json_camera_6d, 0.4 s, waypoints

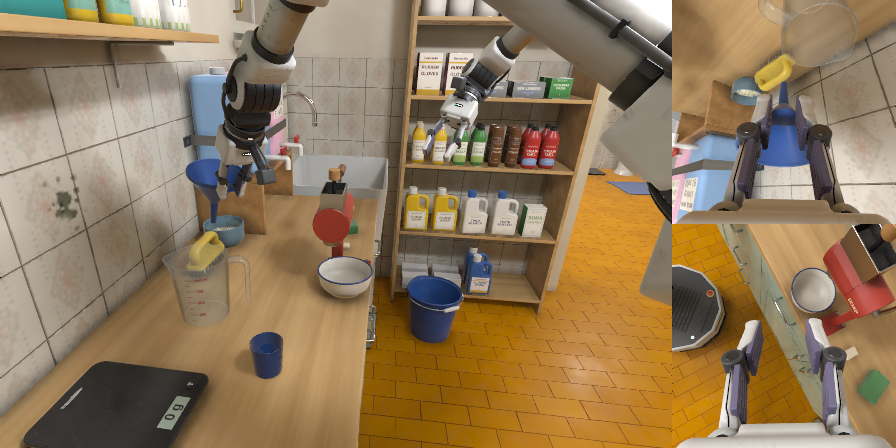R 232 -167 904, -49 86 -15, -82 -40 42, 40. L -199 -67 750, -34 64 69, -81 17 -56, 21. Camera 537, 1 -92 -40
{"right": {"position": [0.232, -0.167, 0.904], "rotation": [-0.299, -0.334, -0.894, -0.816, -0.396, 0.421], "gripper": 0.040}, "left": {"position": [-0.199, -0.067, 0.750], "rotation": [0.479, 0.751, -0.454, -0.808, 0.175, -0.563], "gripper": 0.021}}

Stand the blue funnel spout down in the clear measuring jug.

{"right": {"position": [0.232, -0.182, 0.907], "rotation": [-0.296, -0.332, -0.895, -0.802, -0.422, 0.422], "gripper": 0.040}, "left": {"position": [-0.228, -0.050, 0.720], "rotation": [0.716, 0.505, -0.481, -0.667, 0.293, -0.685], "gripper": 0.010}}
